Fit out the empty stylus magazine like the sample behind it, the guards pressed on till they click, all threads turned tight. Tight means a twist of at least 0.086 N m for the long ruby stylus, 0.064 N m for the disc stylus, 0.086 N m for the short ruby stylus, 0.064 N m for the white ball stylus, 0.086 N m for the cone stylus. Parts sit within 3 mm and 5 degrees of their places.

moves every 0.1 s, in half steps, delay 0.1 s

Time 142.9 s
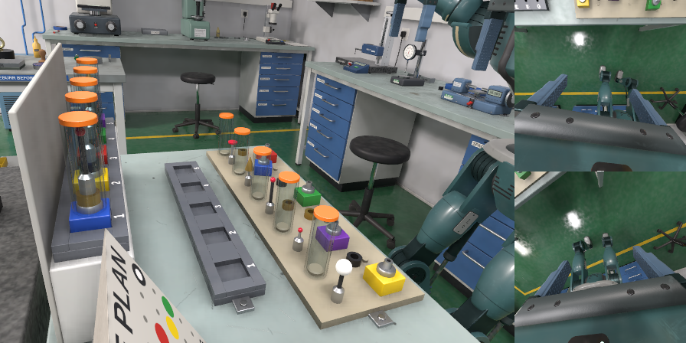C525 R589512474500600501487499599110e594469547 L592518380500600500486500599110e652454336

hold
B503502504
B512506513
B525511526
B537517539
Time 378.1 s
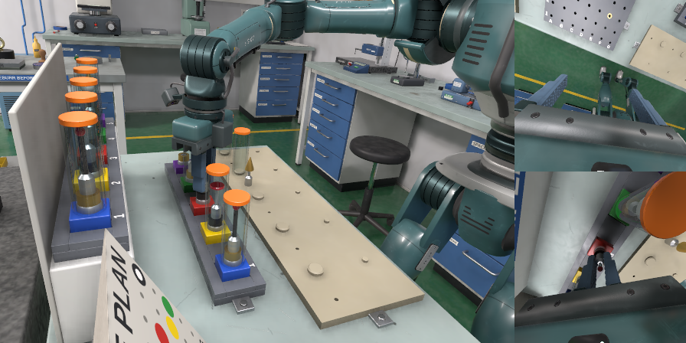C525 R483575391501600501561499579015e516505456 L585518314500600500449500586110e657454297

R500502500501614499500e500496497
R500502500501614501500
R501502501501614501500
R499502501500612500500
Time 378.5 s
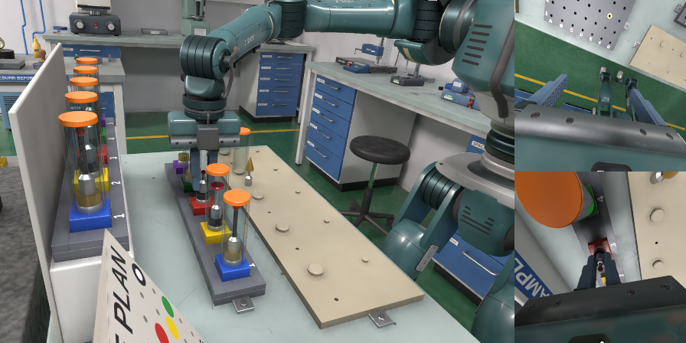C525 R483575391501600501600499508015e516505456 L585518314500600500449500586110e657454297

R499502501501612499500
R500502500501612499500
R500502500501612501500e500492497
R500502500501612501500
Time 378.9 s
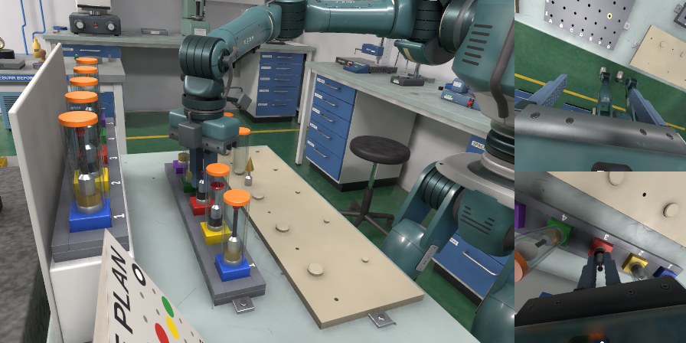C525 R483575391501600501574500433015e516504456 L585517314500600500449500586110e657454297

R500502500500612500500
R500502500500612500500
R500502500501614499500
R500502500501612499500
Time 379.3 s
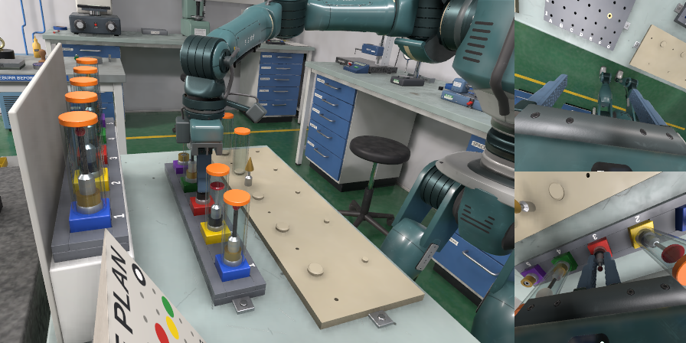C525 R483576391501600501501501400015e516504455 L585518314500600500449500586110e657454297

R501502501500614500500
R501502501501614501500
R500502500501612499500
R500502500501612499500e499494493
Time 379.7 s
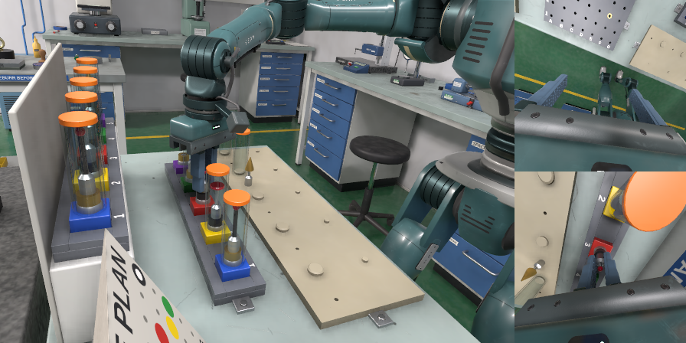C525 R483576391501600501427501432015e516504455 L585518314500600500449500586110e657454297

R500502500500612500500
R500502500501612501500
R500502500501606499500
R499502501500568500500
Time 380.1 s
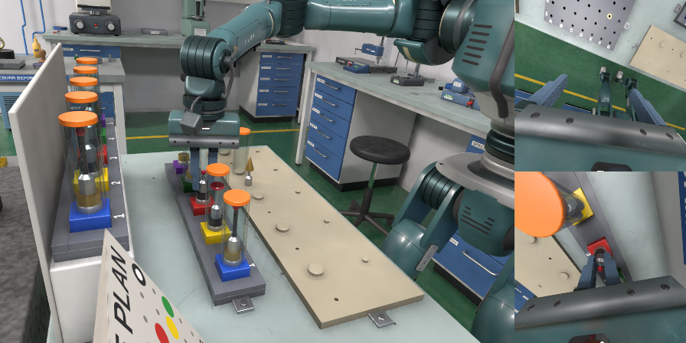C525 R483576391501600501400501506015e516503455 L585517314500600500449500586110e657454297

hold
hold
hold
R500502500500454500510
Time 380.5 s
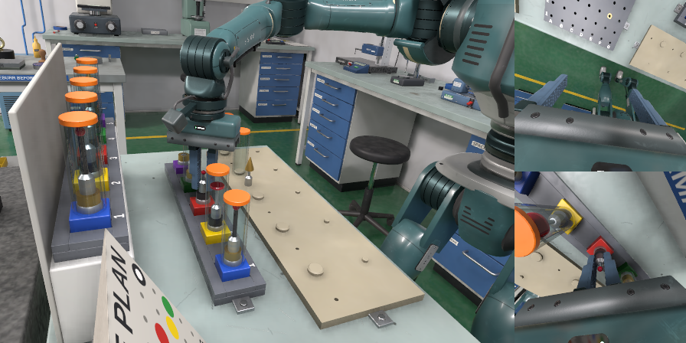C525 R483576391501600501401501516015e516503455 L585518314500600500449500586110e657454297

R500502500500408500500
R500502500500386500500
R500500500500388500500
R500498500500386500500
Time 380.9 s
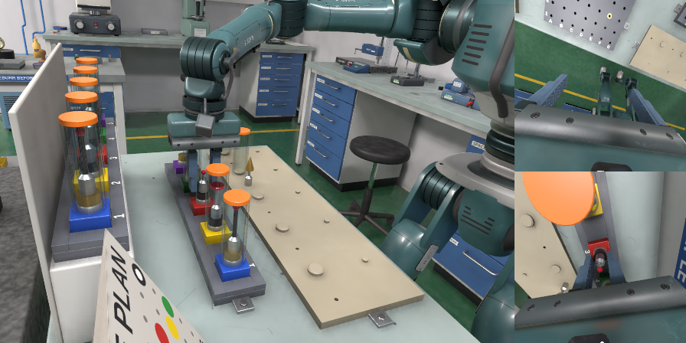C525 R483576391501600501416501446025e516504455 L585518314500600500449500586110e657454297

R500498500500386500500
R499498499500388500500
R500500500499388499500e499498496
R500500500499386499500
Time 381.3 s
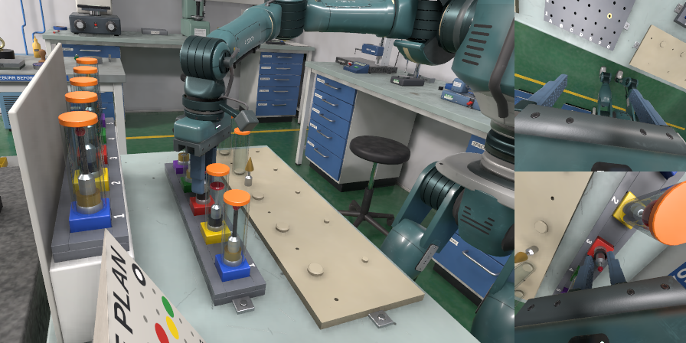C525 R483576391501600501483502401025e516504455 L585517314500600500449500586110e657454297

R500500500500386500500
R500500500500388500500
R500500500500386500500
R500500500499386499500
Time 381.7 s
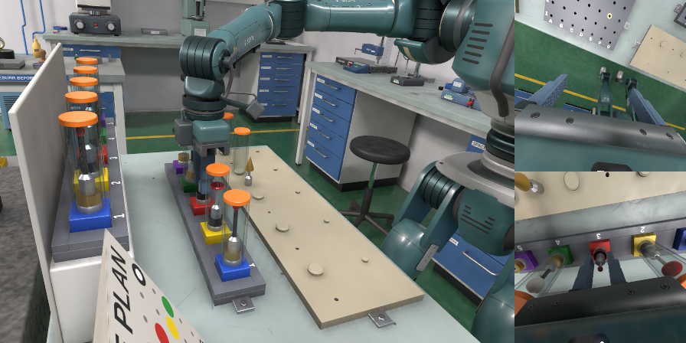C525 R483576391501600502561501421025e516505455 L585518314500600500449500586110e657454297

R500500500499386499500
R500500500499388499500
R500500500500386500500
R500500500499386501500
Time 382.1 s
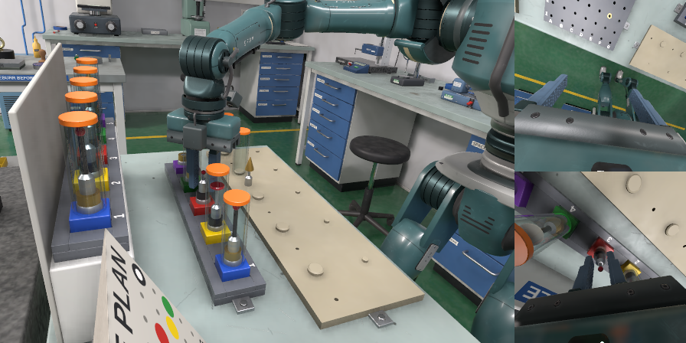C525 R483576391501600502600499492025e516505455 L585518314500600500449500586110e657454297

R500500500499386499500e500494500
R500500500499388499500
R500498497500388500500
R500500500500386500500
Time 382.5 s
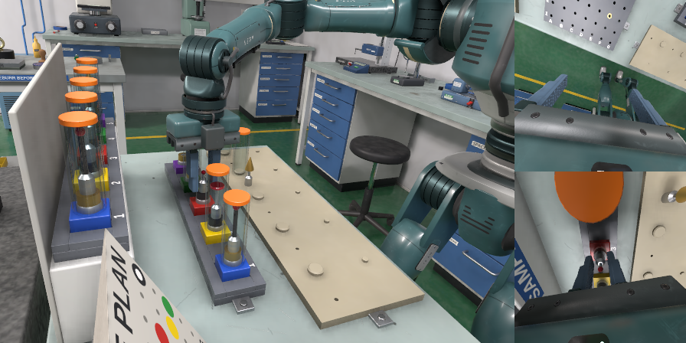C525 R483576391501600501573498568025e516505456 L585518314500600500449500586110e657454297

R500500500500386500500
R500500500499386499500
R500500500499386499500
R500500500500386500500
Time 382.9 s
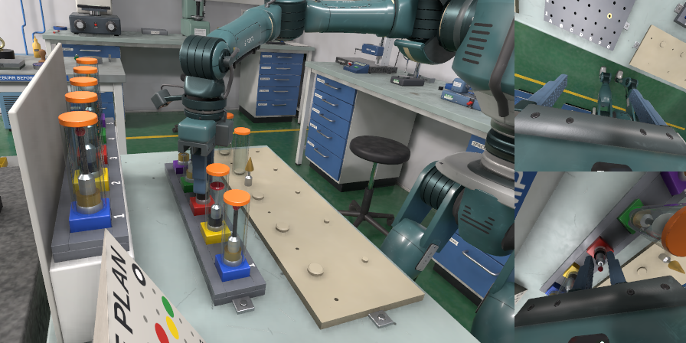C525 R483576391501600501499499600025e516505456 L585518314500600500449500586110e657454297

R500500500500386500500
R500500500500386500500
R500500500500394500486
R500498500500438500500
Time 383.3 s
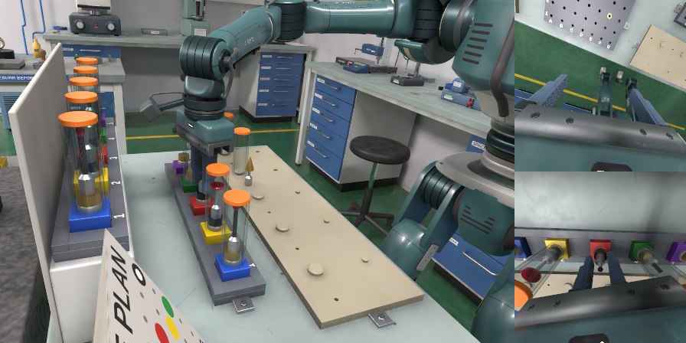C525 R483576391501600502427500568025e516506456 L585518314500600500449500586110e657454297

R500500500500490500500
R500500500500546500500e500494500
R500500500500590500500
R500502500500610500500
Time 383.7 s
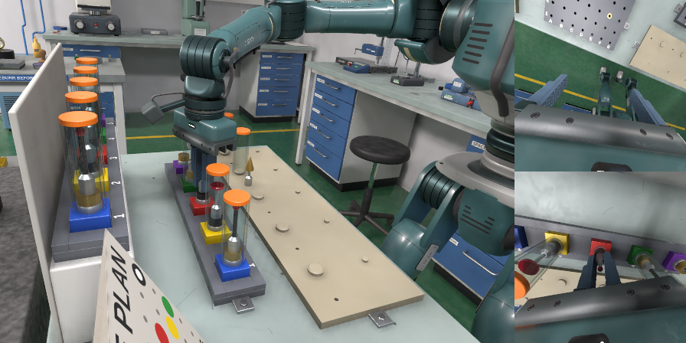C525 R483576391501600501445499584015e516505456 L585517314500600500449500586110e657454297

R500502500500612500500
R500502500500612500500
R500502500500614500500
R500502500501614501500
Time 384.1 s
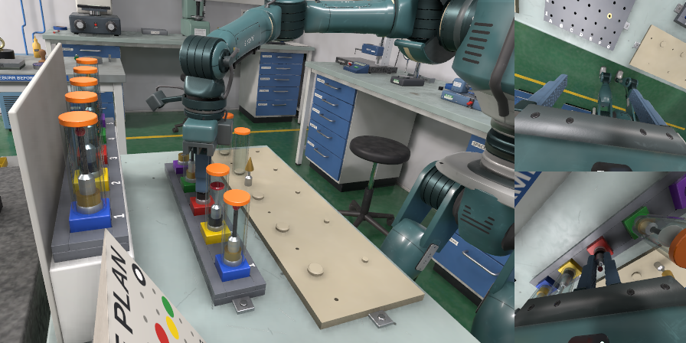C525 R483576391501600501524499597015e516506456 L585518314500600500449500586110e657454297

R500502500501614501500e499496496
R500504500500614500500
R500504500500612500500
R500502500500614500500
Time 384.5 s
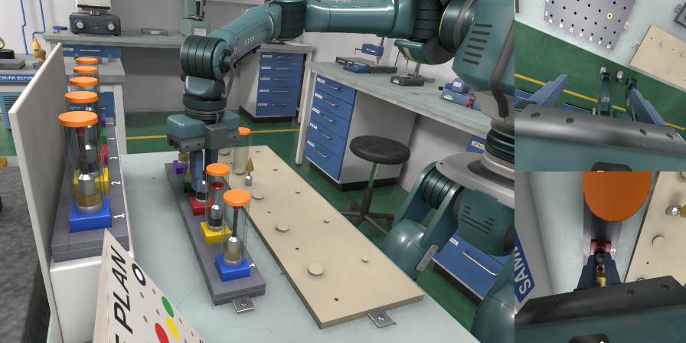C525 R483576391501600501588499548015e516505456 L585518314500600500449500586110e657454297

R500502500500612500500
R500502500500614500500
R500504500501612499500e501492499
R500502500501614499500
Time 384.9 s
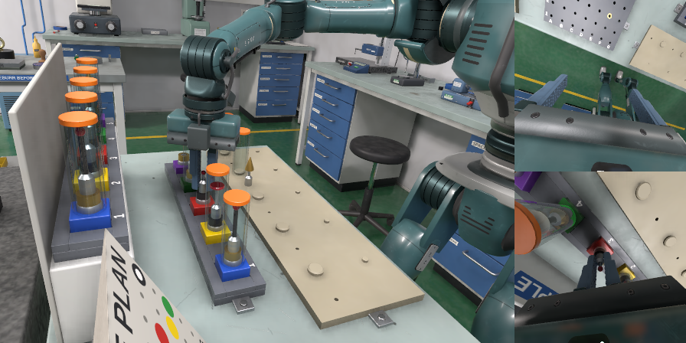C525 R483576391501600501595499468015e516505456 L585517314500600500449500586110e657454297

R500502500500614500500
R500502500501614501500
R499502501501612501500
R499502501501612499500
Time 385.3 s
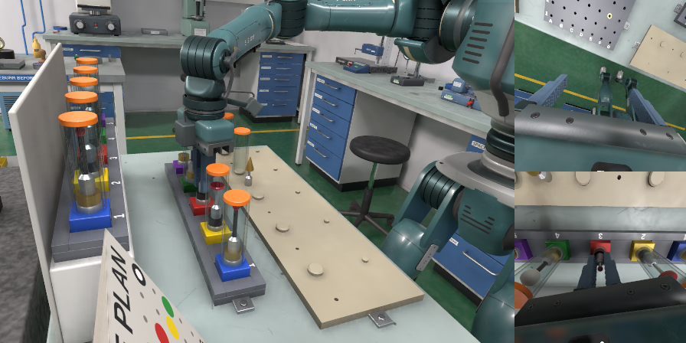C525 R483576391501600501540501409015e516504455 L585518314500600500449500586110e657454297

R499502501500614500500
R500504500501614501500
R500504500501612501500
R499502501501614499500
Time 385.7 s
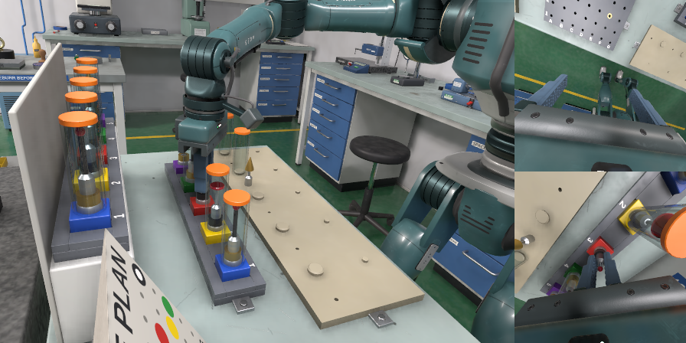C525 R483576391500600501460501408015e516504455 L585518314500600500449500586110e657454297

R499502501501614499500
R499502501500614500500e500492500
R501504501501612501500
R499502501500614500500
